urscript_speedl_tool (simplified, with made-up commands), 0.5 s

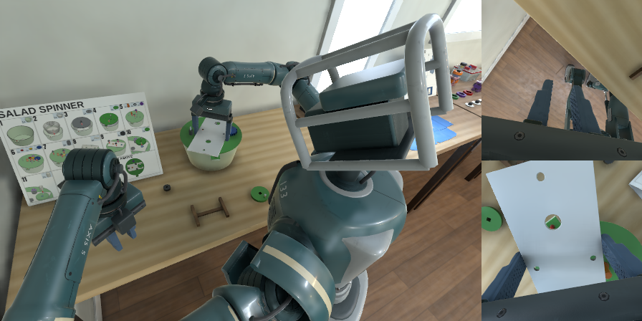R -52 487 649, 0 100 0, -98 0 21, 95. L -205 494 270, 0 100 -1, 56 1 83, 24. Base. Camera 695, 6 68 73, 100 -9 0

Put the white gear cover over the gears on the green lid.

right: speedl(in_tool([-0.125, 0.038, 0.027, -0.01, -0.01, 1.27]), a=5)
right: rq_move(58)
left: speedl(in_tool([0.000, 0.000, 0.000, 0.00, 0.00, 0.00]), a=5)
left: rq_move(198)
set_base([0.000, 0.000, 0.000])
